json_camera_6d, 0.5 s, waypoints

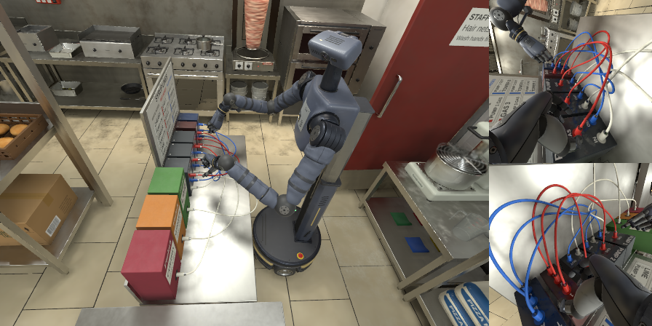R -215 -221 1400, -73 19 66, 1 96 -27, 29, tips 16 17 124, 15 78 126, 6 44 72, -10 40 63, -22 39 56. L -201 39 1156, -67 55 50, 4 70 -71, 29, tips 15 -16 124, 15 -78 126, 6 -44 72, -10 -41 62, -22 -39 57. Base. Camera 1002, 6 -71 -70
{"right": {"position": [-0.215, -0.221, 1.400], "rotation": [0.682, 0.189, 0.707, 0.009, 0.964, -0.267], "gripper": 0.029, "thumb": [0.016, 0.017, 0.124], "index": [0.015, 0.078, 0.126], "middle": [0.006, 0.044, 0.072], "ring": [-0.010, 0.040, 0.063], "little": [-0.022, 0.039, 0.056]}, "left": {"position": [-0.201, 0.039, 1.156], "rotation": [0.742, 0.456, 0.491, 0.040, 0.701, -0.712], "gripper": 0.029, "thumb": [0.015, -0.016, 0.124], "index": [0.015, -0.078, 0.126], "middle": [0.006, -0.044, 0.072], "ring": [-0.010, -0.041, 0.062], "little": [-0.022, -0.039, 0.057]}, "base": [0.000, 0.000, 0.000]}

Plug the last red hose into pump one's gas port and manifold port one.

{"right": {"position": [-0.152, -0.255, 1.392], "rotation": [0.684, 0.187, 0.705, 0.011, 0.964, -0.266], "gripper": 0.030, "thumb": [0.015, 0.016, 0.124], "index": [0.015, 0.079, 0.125], "middle": [0.006, 0.043, 0.074], "ring": [-0.010, 0.039, 0.065], "little": [-0.022, 0.039, 0.058]}, "left": {"position": [-0.137, 0.027, 1.126], "rotation": [0.746, 0.456, 0.486, 0.040, 0.698, -0.715], "gripper": 0.030, "thumb": [0.015, -0.016, 0.124], "index": [0.015, -0.078, 0.126], "middle": [0.006, -0.043, 0.074], "ring": [-0.010, -0.040, 0.065], "little": [-0.021, -0.039, 0.060]}, "base": [0.000, 0.000, 0.000]}
